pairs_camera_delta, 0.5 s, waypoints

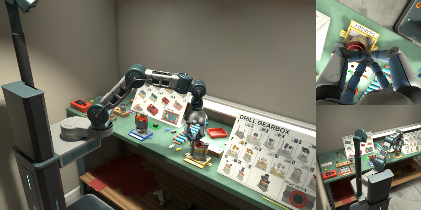R 181 162 1276, -2 91 42, -53 -36 77, 22, tips 0 -20 158, 21 0 157, 0 21 158, -21 0 157. Base. Camera 791, 1 -91 -41

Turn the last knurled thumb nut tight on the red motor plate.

position x=+0 y=+0 z=+0 rotation rx=-0.1 ry=+5.7 rz=+2.6 grip=-17 thumb thumb_x=+0 thumb_y=+10 thumb_z=-5 index index_x=-14 index_y=+0 index_z=-7 middle middle_x=+0 middle_y=-15 middle_z=-8 ring ring_x=+15 ring_y=+0 ring_z=-8 | base forward=+0 left=+0 turn_left=+0.0
